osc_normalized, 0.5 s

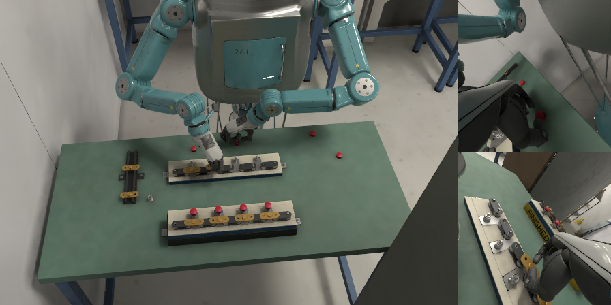R 401 -163 49, -3 -2 -100, 91 42 -4, 3, tips 17 33 107, 18 58 108, 7 45 63. L 274 -72 13, 0 0 -100, 0 100 0, 14, tips 17 -26 106, 17 -68 107, 6 -43 74. Base. Camera 1254 -188 1170, -63 6 -78, 10 100 -1

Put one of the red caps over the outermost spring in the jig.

[0.001, -0.005, -0.025, -0.037, 0.062, -0.175, 1.00, 0.000, 0.000, 0.000, 0.000, 0.000, 0.000, 0.000, 0.000, 0.000, -0.001, 0.002, -0.071, 0.000, 0.000, 0.000, 0.87, 0.006, -0.051, 0.003, 0.009, 0.050, 0.000, 0.000, 0.000, 0.000, 0.000, 0.000, 0.000]
